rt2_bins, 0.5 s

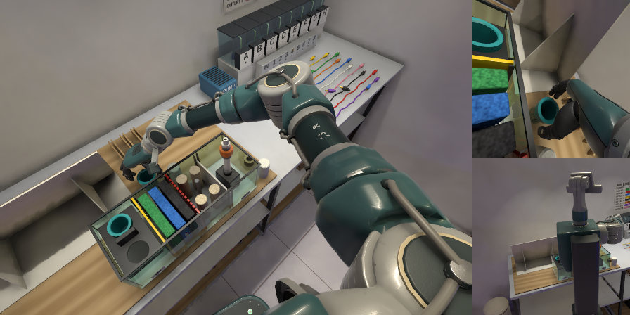R 587 35 79, 0 0 -100, 44 90 0, 72, tips 15 3 124, 23 91 125, 6 90 125, -10 40 66, -21 39 60. Base. Head -28 54. Camera 119 -37 709, 51 -27 -82, -47 -88 0

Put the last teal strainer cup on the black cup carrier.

0 128 128 128 128 128 128 111 128 135 128 128 119 128 128 122 128 128 128 128 128 128 128 128 128 128 128 128
